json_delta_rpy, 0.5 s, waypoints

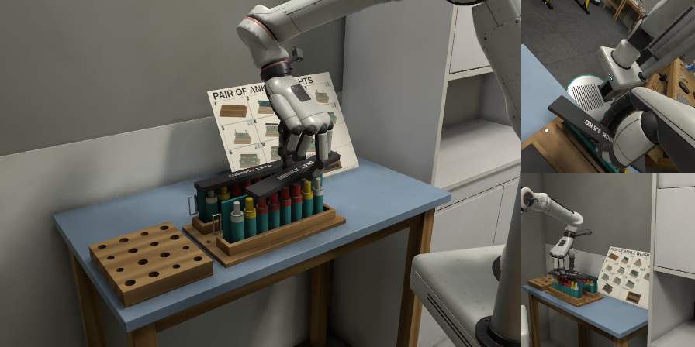R 417 340 963, 12 12 -99, -79 -59 -17, 34, tips 21 36 177, 33 91 178, 9 92 178, -14 60 79, -31 60 72. Base. Camera -548 593 1357, 91 -16 -38, -18 -98 -1

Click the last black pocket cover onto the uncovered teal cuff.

{"arm": {"position": {"x": -3.6, "y": 39.1, "z": -5.8}, "rotation": {"roll": 1.5, "pitch": -0.5, "yaw": -13.4}, "grip": 0.14, "thumb": {"thumb_x": 0.7, "thumb_y": 11.9, "thumb_z": -2.7}, "index": {"index_x": -0.8, "index_y": -5.8, "index_z": -1.7}, "middle": {"middle_x": -0.5, "middle_y": -6.0, "middle_z": -2.1}, "ring": {"ring_x": -0.2, "ring_y": 0.3, "ring_z": -0.4}, "little": {"little_x": 0.5, "little_y": 0.0, "little_z": 0.0}}, "base": {"forward": -0.1, "left": -0.1, "turn_left": 0.0}}
